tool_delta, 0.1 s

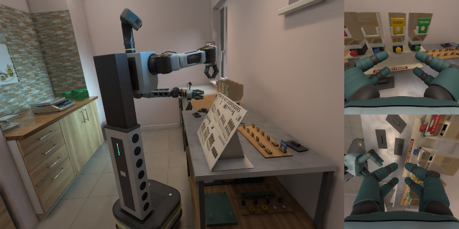R 292 171 1426, 2 100 -1, 98 -2 18, 13, tips 19 -15 131, 19 14 131, -19 14 131, -19 -15 131. L 218 297 1357, 98 14 -16, -16 0 -99, 48, tips 19 32 115, 19 -32 115, -19 -32 115, -19 32 115. Base. Camera 494, -3 30 95, 100 9 0

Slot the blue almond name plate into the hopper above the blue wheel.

R500500500500500500501t500500500i500500500m500500500r500500500 L500500500500500500499t500501501i500500499m500500500r500500500 B451464528
